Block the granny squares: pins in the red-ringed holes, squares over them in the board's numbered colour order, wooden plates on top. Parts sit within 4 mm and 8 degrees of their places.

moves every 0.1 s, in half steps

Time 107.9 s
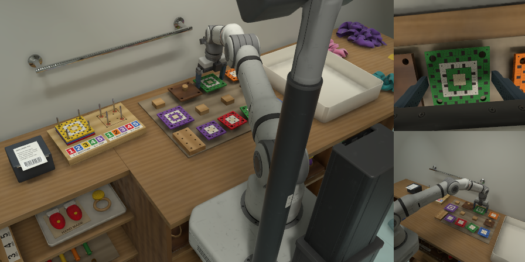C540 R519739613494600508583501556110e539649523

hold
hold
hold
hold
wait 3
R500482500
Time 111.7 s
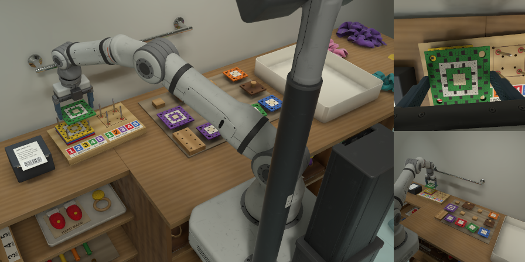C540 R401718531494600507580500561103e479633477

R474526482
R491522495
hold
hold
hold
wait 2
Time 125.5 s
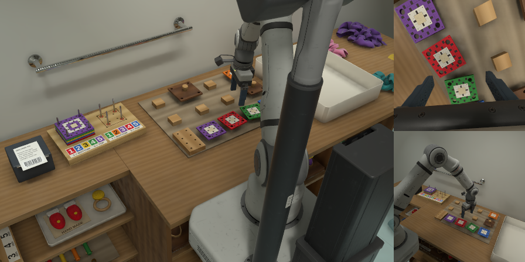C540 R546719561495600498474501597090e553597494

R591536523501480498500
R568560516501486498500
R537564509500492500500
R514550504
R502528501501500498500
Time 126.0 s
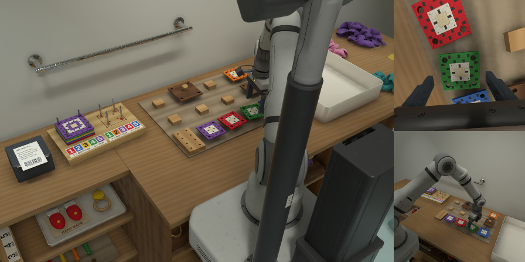C540 R561731564494600497463500593090e561605502

hold
hold
hold
hold
R500512500
R499522502
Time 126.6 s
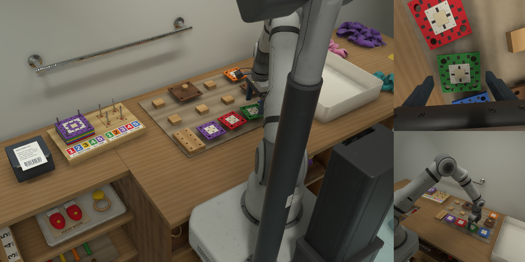C540 R561733564495600498464500593090e561606503

R499528502
R497524501
R498516499
hold
hold
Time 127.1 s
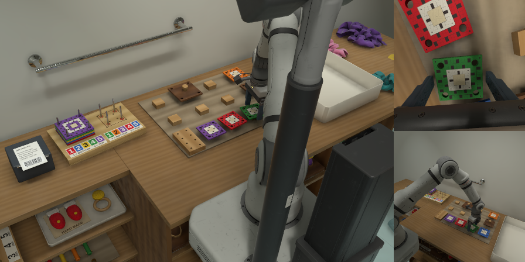C540 R561739564495600498464500593090e561609505

R500498500500500500479
R500500500
hold
hold
hold
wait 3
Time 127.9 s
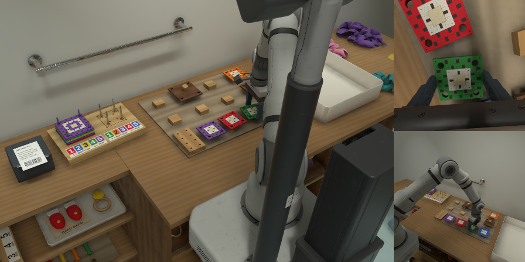C540 R561739565495600498464500593079e561609505

R500480500
R500458500
R496426500
R484410495500502500500
R453416492500512500500
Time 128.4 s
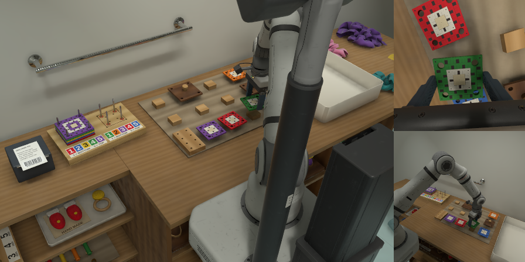C540 R559725564495600498464500593079e560601499

R422440490500522500500
R397470488499530502500
R386490487499532502500
R382498486499532502500
R382500486500532500500
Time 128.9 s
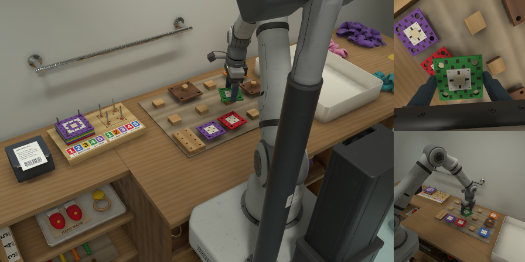C540 R534717562495600499488500599079e547597493

R384500487500532500500
R385500485500532500500
R385500485499532502500
R383498484501532503500
R382498486501534503500
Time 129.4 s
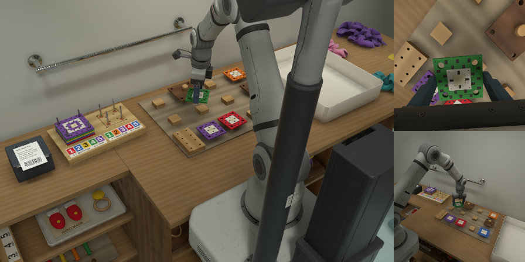C540 R503717558495600500517500599079e532599491

R385500485500534500500
R384500487500532500500
R384500487500532500500
R385500485499532502500
R385500485499532502500
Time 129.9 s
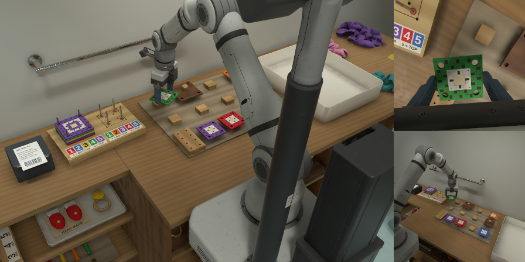C540 R473717555496600502545500589079e516605490

R385498485501532503500
R383498484502532501500
R382500486500532500500
R384500487500532500500
R388502488499532502500
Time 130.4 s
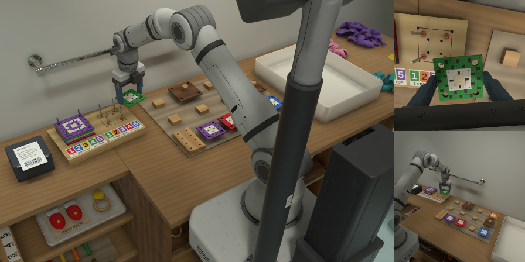C540 R442717552497600503569500572079e500616489

R398504487501530503500
R429516489502520501500
R463528496500510500500
R488522500
hold
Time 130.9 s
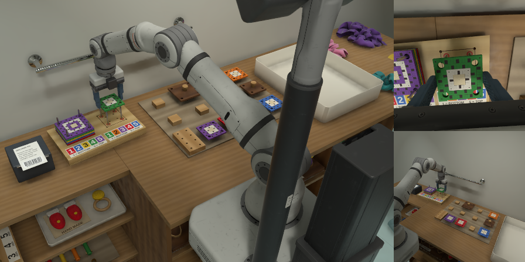C540 R427722550498600503579500561079e491628489

hold
hold
hold
hold
R500508500
R500520500
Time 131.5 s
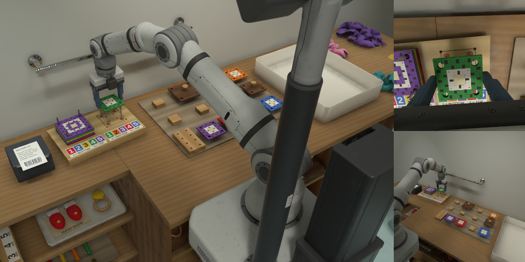C540 R427722550497600503579500561079e491628489

R500530500
R500534500
R500538500
R500542500502500501500
R500544500
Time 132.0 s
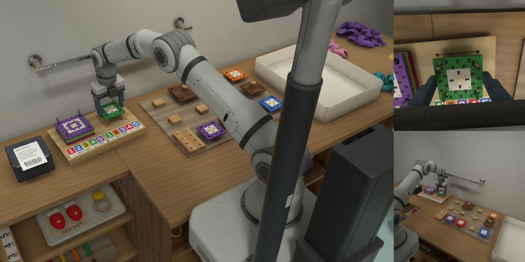C540 R427731550497600503579500561079e489633490

R500538500
R500528500
R501518498
R500508500
hold
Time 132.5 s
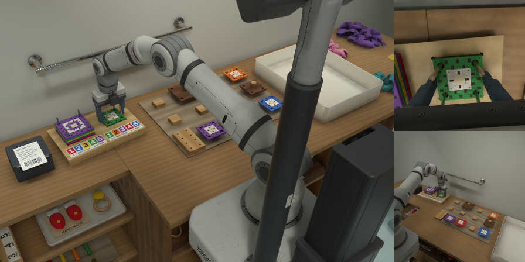C540 R426738550497600504579500561079e488637491

R500500500
hold
R501500498500500500511
hold
hold
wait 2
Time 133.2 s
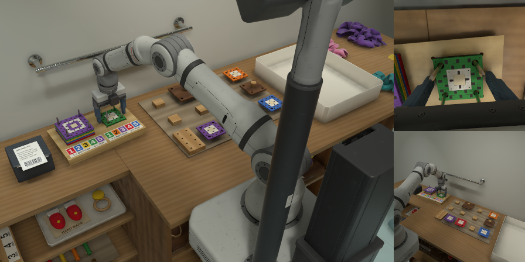C540 R427738550497600504579500561090e488637491

hold
R500480500
R500458500
R500428500
R507414504
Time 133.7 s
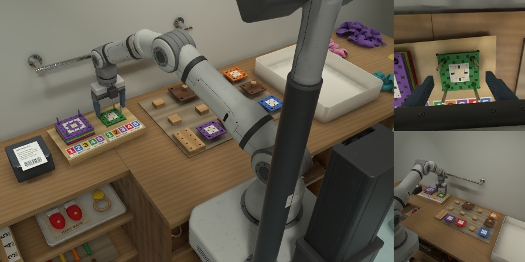C540 R426728550497600504579500561090e490632490

R531420522502500501500
R560442539503502502500
R583472556505502503500
R591490563507502504500
R594500565507502504500
